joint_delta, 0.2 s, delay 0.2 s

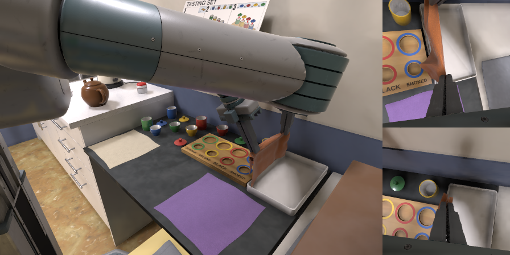R joints 74 22 -87 68 -104 62 27, 785 -93 940, 24 23 -94, 35 -93 -14, 3. L joints 75 7 -98 94 54 -66 112, 611 -134 939, 32 -26 -91, 23 -91 34, 2. Torso joints 837. Base. Camera 183 -604 1331, 36 81 -45, 90 -43 -4

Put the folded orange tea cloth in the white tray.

R497461513409526485409502 L490500508463482521510502 B500500500
